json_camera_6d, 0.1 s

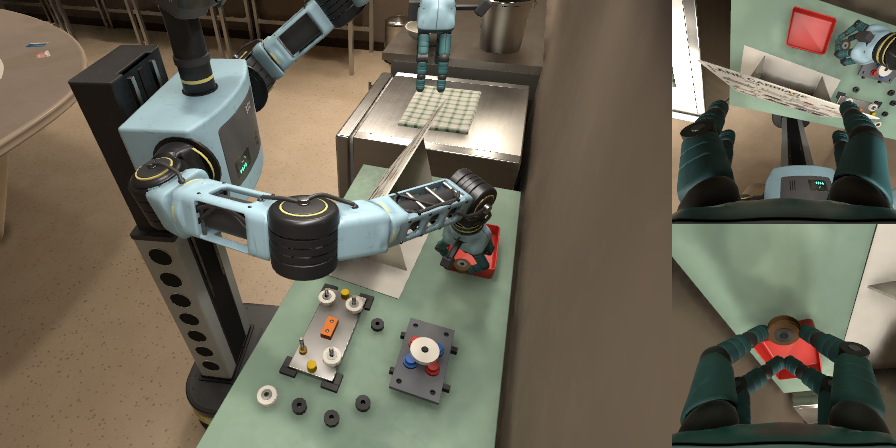R 270 69 875, 23 54 81, -81 -36 47, 29, tips 19 -22 131, 19 22 131, -19 6 126, -19 -6 126. L 182 -298 814, 4 74 67, -14 67 -73, 112, tips 19 66 131, 19 -66 131, -19 -66 131, -19 66 131. Base. Camera 729, -5 -74 -67
{"right": {"position": [0.270, 0.069, 0.875], "rotation": [-0.547, 0.761, -0.349, -0.806, -0.365, 0.467], "gripper": 0.029, "thumb": [0.019, -0.022, 0.131], "index": [0.019, 0.022, 0.131], "middle": [-0.019, 0.006, 0.126], "ring": [-0.019, -0.006, 0.126]}, "left": {"position": [0.182, -0.298, 0.814], "rotation": [0.989, 0.063, -0.135, -0.143, 0.665, -0.733], "gripper": 0.112, "thumb": [0.019, 0.066, 0.131], "index": [0.019, -0.066, 0.131], "middle": [-0.019, -0.066, 0.131], "ring": [-0.019, 0.066, 0.131]}, "base": [0.000, 0.000, 0.000]}

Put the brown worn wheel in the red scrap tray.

{"right": {"position": [0.269, 0.069, 0.875], "rotation": [-0.546, 0.761, -0.349, -0.805, -0.364, 0.468], "gripper": 0.014, "thumb": [0.019, -0.010, 0.127], "index": [0.019, 0.000, 0.123], "middle": [-0.019, 0.001, 0.124], "ring": [-0.019, -0.001, 0.124]}, "left": {"position": [0.182, -0.298, 0.814], "rotation": [0.989, 0.062, -0.137, -0.143, 0.666, -0.732], "gripper": 0.112, "thumb": [0.019, 0.066, 0.131], "index": [0.019, -0.066, 0.131], "middle": [-0.019, -0.066, 0.131], "ring": [-0.019, 0.066, 0.131]}, "base": [0.014, -0.001, 0.087]}
